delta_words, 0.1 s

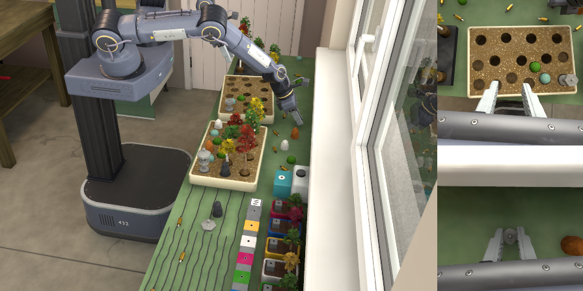R 315 897 1367, 50 86 -4, -9 0 -100, 21. L 47 732 1565, 42 91 -9, -21 0 -98, 37. Base. Camera 917, 0 60 80, 100 -1 0

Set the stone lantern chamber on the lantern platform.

R left 3 up 6 ccw 1 close 6 L right 0
